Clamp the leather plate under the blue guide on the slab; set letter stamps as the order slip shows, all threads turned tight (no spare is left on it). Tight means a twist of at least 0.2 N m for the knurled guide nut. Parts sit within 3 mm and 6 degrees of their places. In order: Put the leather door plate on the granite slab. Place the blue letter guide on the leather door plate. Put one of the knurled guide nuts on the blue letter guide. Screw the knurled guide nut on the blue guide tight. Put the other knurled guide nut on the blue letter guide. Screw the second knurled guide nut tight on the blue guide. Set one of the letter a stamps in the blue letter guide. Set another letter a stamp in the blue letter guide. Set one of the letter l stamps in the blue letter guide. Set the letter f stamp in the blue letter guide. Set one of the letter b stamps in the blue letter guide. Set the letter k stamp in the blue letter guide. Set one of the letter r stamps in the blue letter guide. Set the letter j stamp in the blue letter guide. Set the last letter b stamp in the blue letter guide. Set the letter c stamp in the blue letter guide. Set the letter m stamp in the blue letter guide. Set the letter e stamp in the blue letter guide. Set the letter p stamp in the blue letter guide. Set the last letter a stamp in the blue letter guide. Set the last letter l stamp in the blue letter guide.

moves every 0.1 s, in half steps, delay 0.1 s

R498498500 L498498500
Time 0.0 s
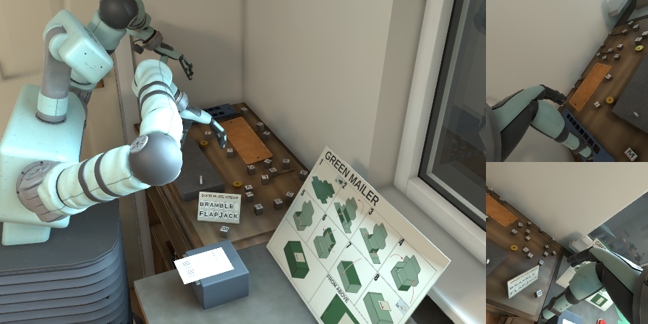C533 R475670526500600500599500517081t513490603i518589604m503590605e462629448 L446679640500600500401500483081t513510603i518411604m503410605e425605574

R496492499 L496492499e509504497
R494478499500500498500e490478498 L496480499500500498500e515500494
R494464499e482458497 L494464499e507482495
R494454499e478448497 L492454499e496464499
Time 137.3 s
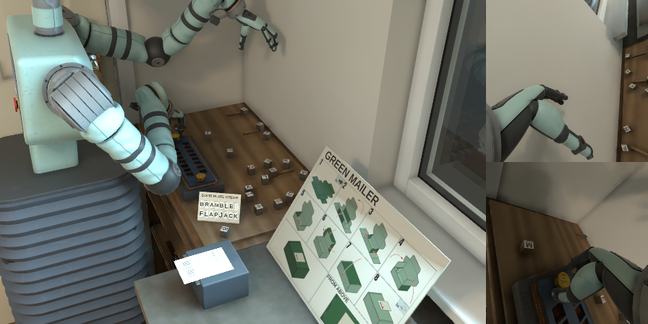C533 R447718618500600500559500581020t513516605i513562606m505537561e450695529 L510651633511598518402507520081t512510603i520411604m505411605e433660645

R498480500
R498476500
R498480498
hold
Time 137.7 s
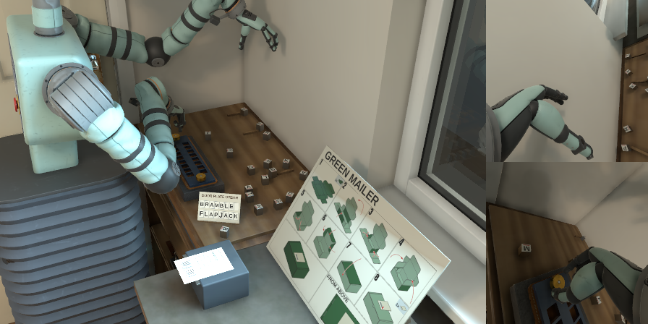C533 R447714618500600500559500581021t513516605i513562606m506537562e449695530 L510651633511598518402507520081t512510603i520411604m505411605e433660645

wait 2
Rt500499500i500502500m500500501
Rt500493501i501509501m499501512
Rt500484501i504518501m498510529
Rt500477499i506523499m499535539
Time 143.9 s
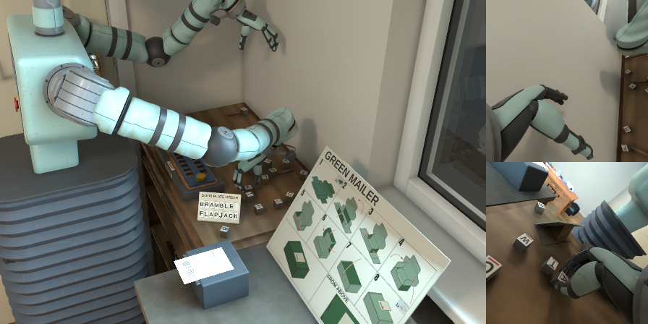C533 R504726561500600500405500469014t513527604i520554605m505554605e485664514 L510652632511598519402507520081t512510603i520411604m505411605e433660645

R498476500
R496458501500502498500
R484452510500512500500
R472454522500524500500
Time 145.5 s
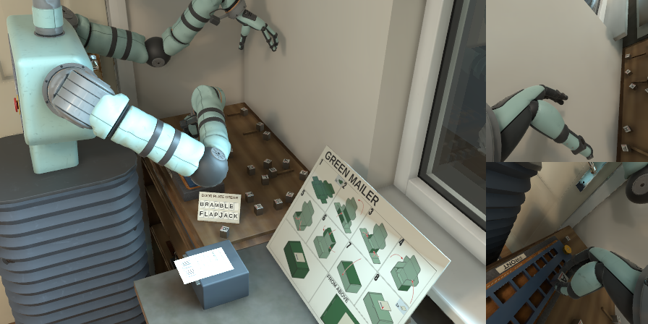C533 R462712599501600499454501589014t513527604i520554605m505553605e480673507 L510651632511598519402507520081t512510603i520411604m505411605e433660645

R491512507502508500500
hold
hold
hold
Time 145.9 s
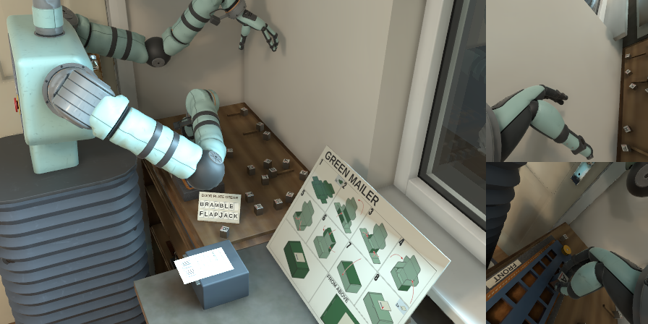C533 R460715601500600500459500591014t513527604i520554605m505553605e478676508 L510652632511598519402507520081t512510603i520411604m505411605e433660645

hold
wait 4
R498500498502496498500
R501506496504494499500
R501508496504496501500
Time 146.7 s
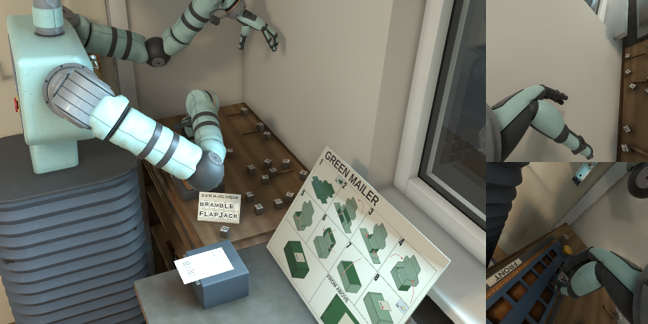C533 R460715601501600501457499591014t513527604i520554605m505553605e478676508 L510651632511598519402507520081t512510603i520411604m505411605e433660645

R498508498
R498508500
R498504500
hold
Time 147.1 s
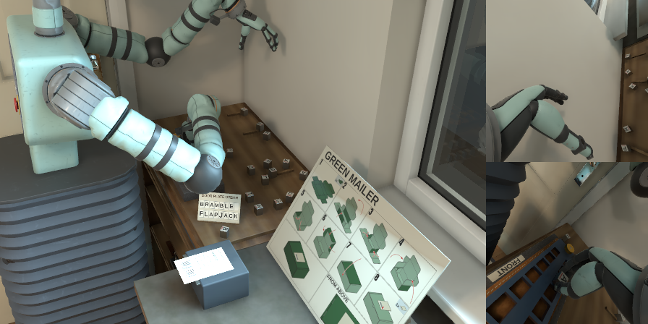C533 R460718600500600503457498590014t513527604i520554605m505553605e477678507 L510651632511598519402507520081t512510603i520411604m505411605e433660645

hold
Rt500508498i500496499m500496499
Rt501500500i500499500m500499500
Rt500499500i500501500m500501500
Rt500499500i500502500m500502500
Rt500498500i500503500m500502500
Rt500498500i500503500m500503500
Rt500493500i500505500m500505500
Rt500494500i500503500
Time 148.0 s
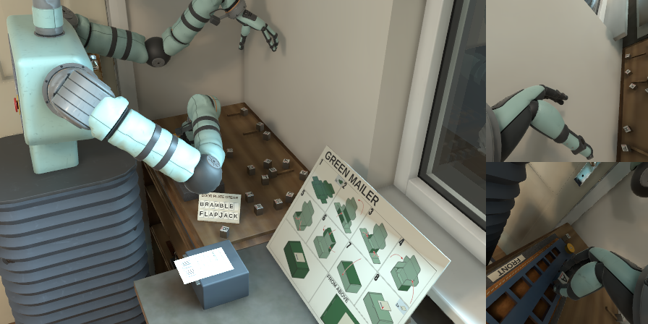C533 R460718600500600503457498590020t513524605i520557605m505556606e476678507 L510652632511598519402507520081t512510603i520411604m505411605e433660645

Ri500502500
hold
hold
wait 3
R498488500
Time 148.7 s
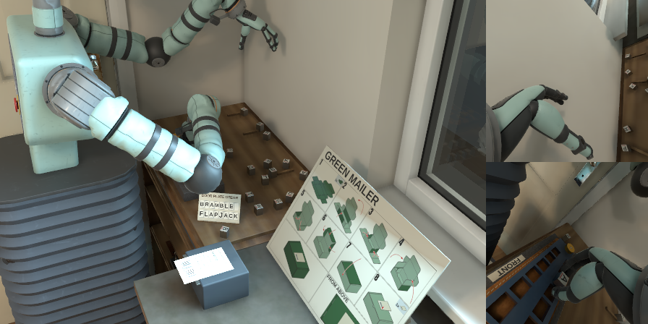C533 R460718600500600503456498590030t513518605i520560605m505560606e476678507 L510651632511598519402507520081t512510603i520411604m505411605e433660645

R498472500e506492503
R509468495500510500500e505492497
R526478492500524500500
R545492487500540500500
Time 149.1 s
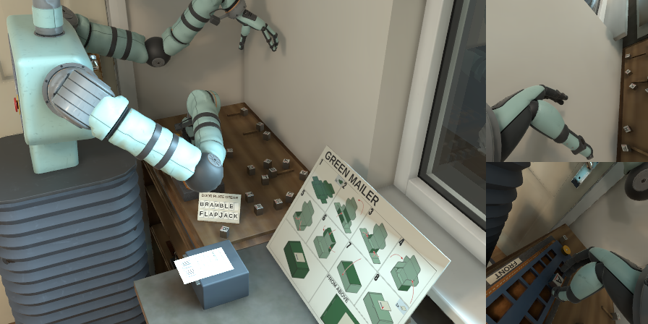C533 R461714600501600503459498591030t513518605i520560605m505560606e477677506 L510651632511598519402507520081t512510603i520411604m505411605e433660645

R566500482500558500500
R578504478498570500500
R581504476500574500500
R583506477500574498500e482522487
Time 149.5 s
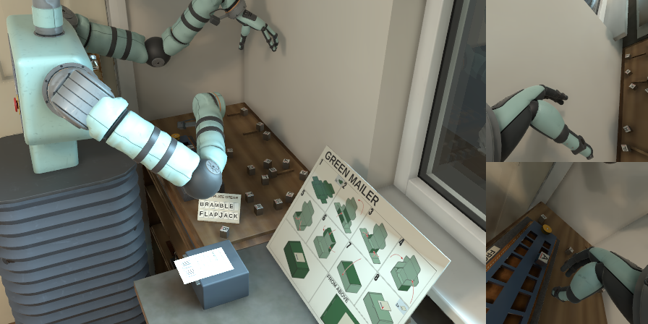C533 R475714597501600501499499600030t513518605i520560605m505560606e477677500 L510652632511598519402507520081t512510603i520411604m505411605e433660645

R585508477498574498500
R585508477498574500500
R584506479500576498500
R582506479500576498500
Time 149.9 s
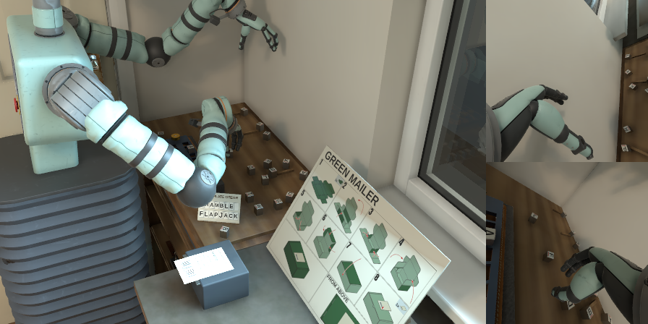C533 R494716592501600500552500585030t513518605i520560605m505560606e473681499 L510651632511598519402507520081t512510603i520411604m505411605e433660645

R583506477500574498500
R583508477498574498500
R583508477498576500500
R583506477500576500500
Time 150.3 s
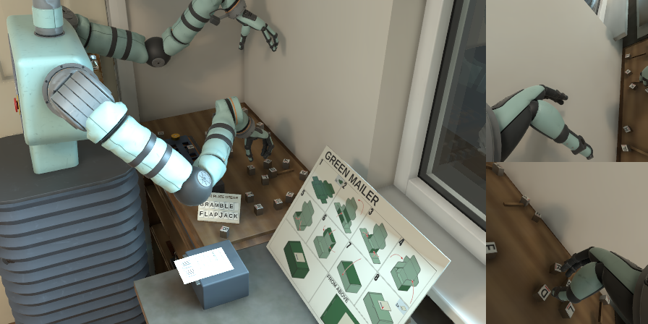C533 R513718587501600500590500544030t513518605i520560605m505560606e471684506 L510651632511598519402507520081t512510603i520411604m505411605e433660645

R582506479500574498500
R582506479498574498500e513472573
R580506478498572498500e520456578
R568506482500562498500
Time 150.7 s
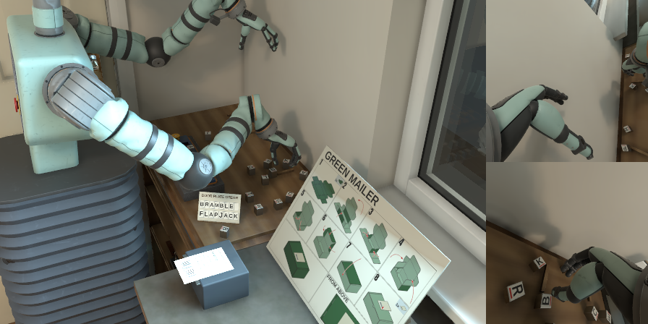C533 R532720582499600500599500488030t513518605i520560605m505560606e471682520 L510651632511598519402507520081t512510603i520411604m505411605e433660645

R547504487500546498500
R526502492500526498500
R509498495500510498500
hold
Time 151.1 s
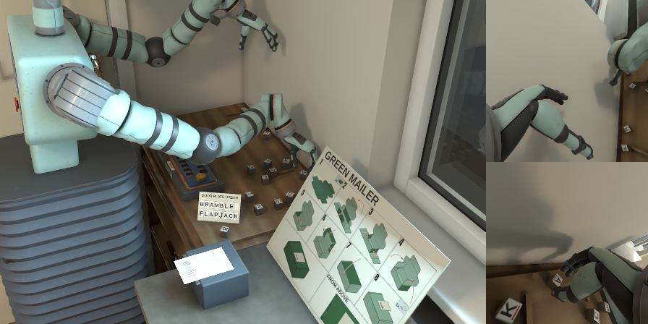C533 R543722579500600500589500455030t513518605i520560605m505560606e474674532 L510652633511598519402507520081t512510603i520411604m505411605e433660645

hold
hold
hold
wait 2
R498512500t500507500i500494500m500494500
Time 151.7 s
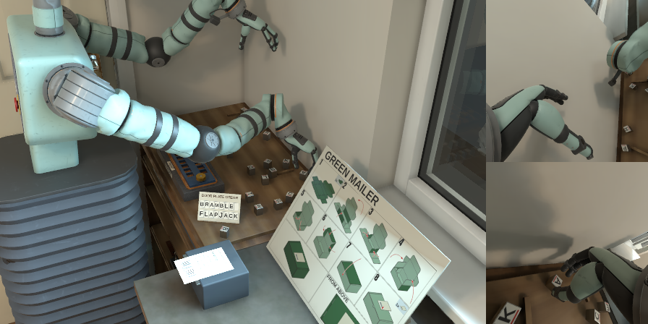C533 R544722579500600500589500454030t513518605i520560605m505560606e474673532 L510652632511598518402507520081t512510603i520411604m505411605e433660645

R498526502
R498518500500502500500i500494500m500494500
Rt500505500i500494500m500494500
Rt499505500i500494500m500494500
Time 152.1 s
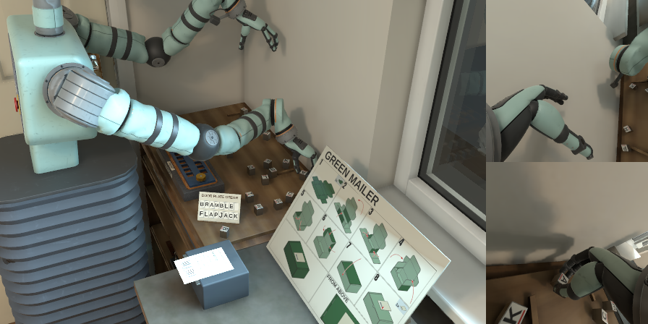C533 R544726580500600500588500453018t513524605i520554606m505554606e474673534 L510652632511598519402507520081t512510603i520411604m505411605e433660645

Rt500503499i500498499m500498499
Rt501510497i499497498m500496497
Rt501516494i499494497m500494496
Rt501517494i499492497m500493496
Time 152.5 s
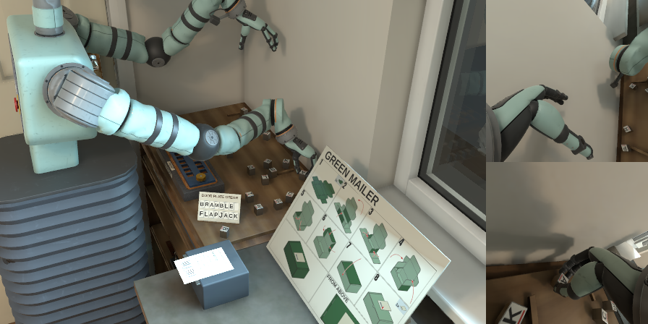C533 R544726580500600500588500453015t513525605i520553605m505553605e474673534 L510652632511598519402507520081t512510603i520411604m505411605e433660645

Rm500492497
R496496499
hold
Rt502516495
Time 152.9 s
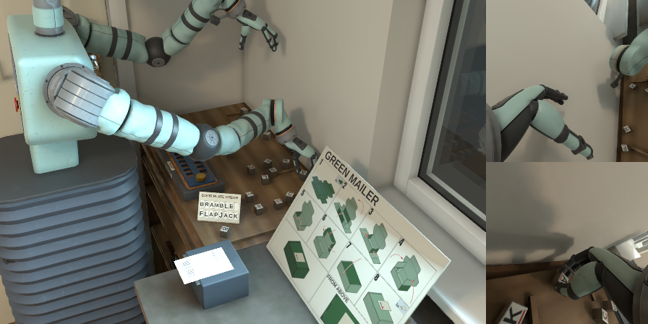C533 R544726580500600500588500453014t513526604i520552605m506553605e474673534 L510651632511598519402507520081t512510603i520411604m505411605e433660645

hold
hold
R494478499500498500500
R490460500500494500500
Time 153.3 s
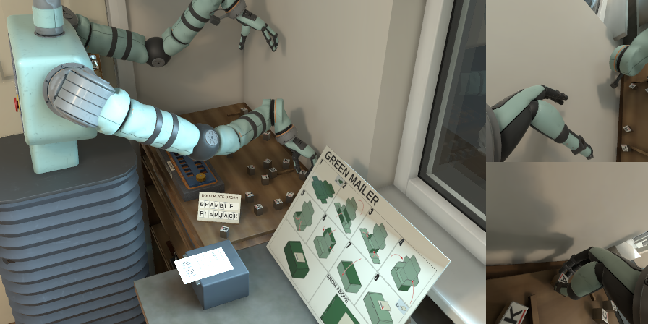C533 R544726580500600500588500453014t513526604i520552605m506553605e474673534 L510652632511598519402507520081t512510603i520411604m505411605e433660645

R471460504500478500500
R446468510500460500500
R421472512500444500500e482544432
R404474515500430502500e484538425
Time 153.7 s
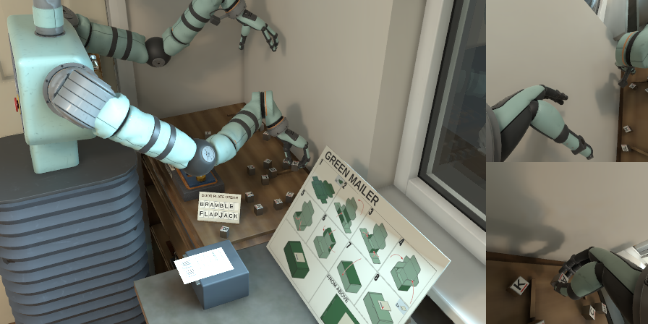C533 R536718581500600500596500473014t513526604i520552605m506553605e472679526 L510652632511598518402507520081t512510603i520411604m505411605e433660645

R398480516500424502500e487530427
R398484518500424502500e490518434
R400484519500424502500e495508441
R398484518500424502500e500500447
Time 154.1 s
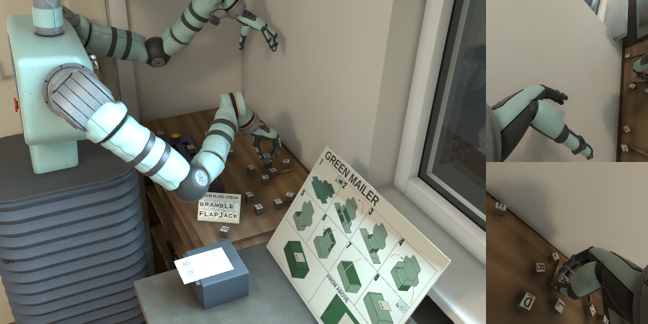C533 R514714585500600500596500529014t513526604i520552605m506553605e469686510 L510651632511598519402507520081t512510603i520411604m505411605e433660645

R398486518500424502500e505494454
R398484520500422502500
R398484520500422502500
R400484519502424502500
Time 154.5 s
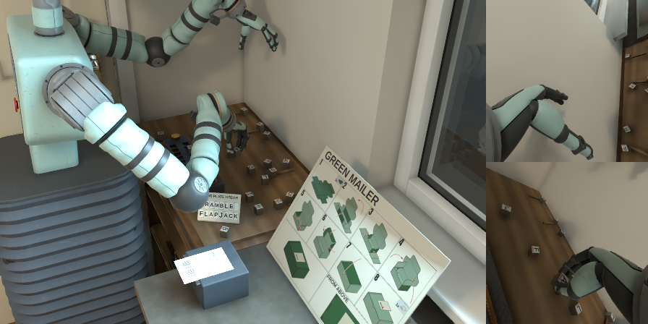C533 R492711589501600500564500577014t513526604i520552605m506553605e469685500 L510651632511598519402507520081t512510603i520411604m505411605e433660645

R400484519502424502500
R398484520500422502500
R398486520500422502500
R400490519500424502500
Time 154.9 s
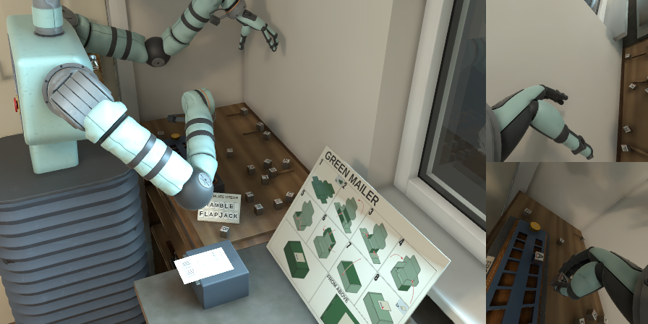C533 R470709593501600500512500599014t513526604i520552605m506553605e472682498 L510651632511598519402507520081t512510603i520411604m505411605e433660645

R410500516500432502500e507496531
R425510515500444502500e499504532
R448522510500462502500e493510521
R473530506500480502500
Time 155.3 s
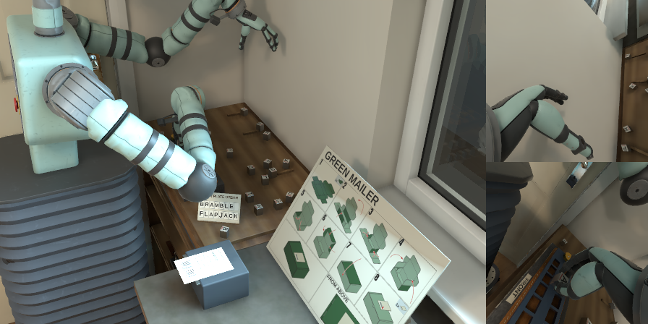C533 R453710596501600500466500594014t513526604i520552605m506553605e473681504 L510651632511598519402507520081t512510603i520411604m505411605e433660645

R488520502500492502500
hold
R498498498
hold
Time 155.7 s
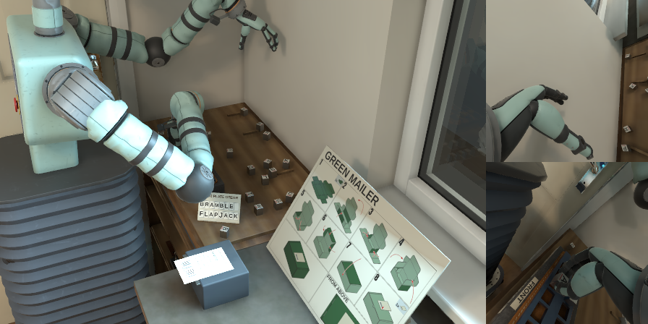C533 R450714596500600500460500592014t513526604i520552605m506553605e472683505 L510651632511598519402507520081t512510603i520411604m505411605e433660645

hold
Rt503516495
hold
hold
hold
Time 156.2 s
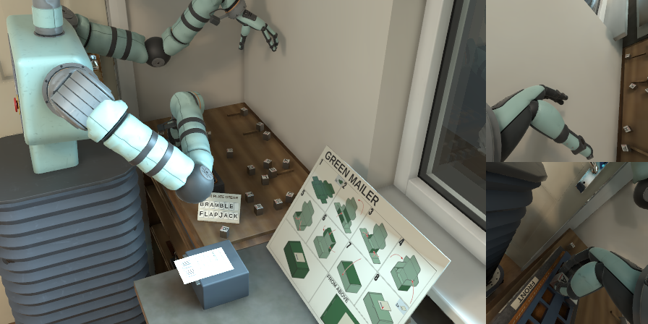C533 R450714596500600500461500592014t514526604i520553605m506552605e472683505 L510651632511598519402507520081t512510603i520411604m505411605e433660645

hold
R500498500
hold
hold
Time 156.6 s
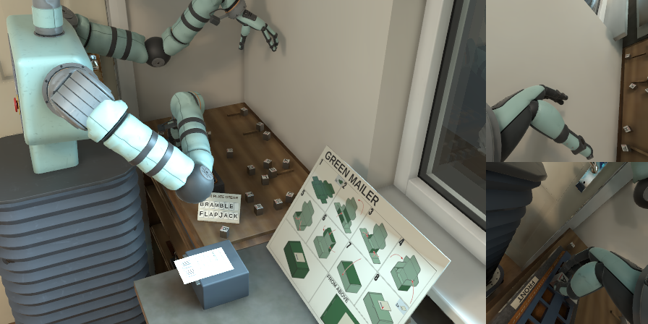C533 R451714596500600500461500592014t515526604i520553605m506552605e472683505 L510651632511598519402507520081t512510603i520411604m505411605e433660645

hold
R500500500500498498500
R500504502500494498500
R499506504500492498500
R500506502500494498500
